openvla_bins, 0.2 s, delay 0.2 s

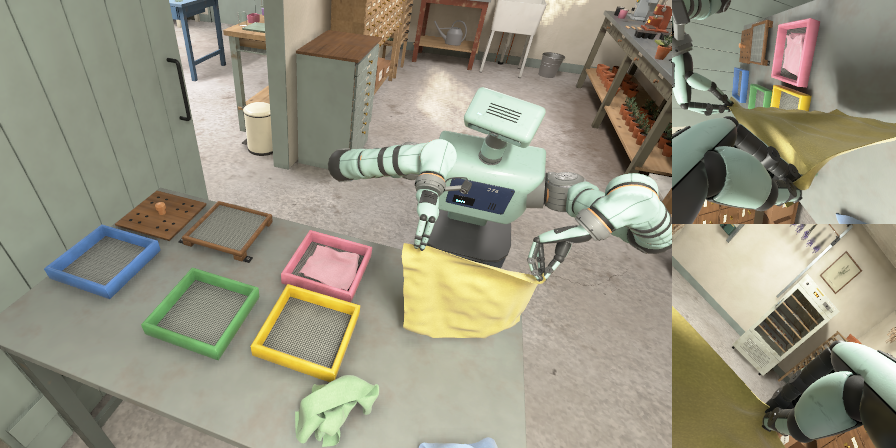R 181 44 831, -16 94 30, -29 25 -93, 0, tips 11 33 105, 16 42 105, 4 39 105. L 411 101 777, -21 97 15, 87 25 -43, 0, tips 10 -38 104, 19 -40 105, 3 -44 106. Base. Camera 858, 4 -77 -63

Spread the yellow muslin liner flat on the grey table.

136 118 141 128 128 128 0 128 128 128 128 128 128 128 128 128 137 118 141 126 140 130 0 128 128 128 128 128 128 128 128 128 128 128 128
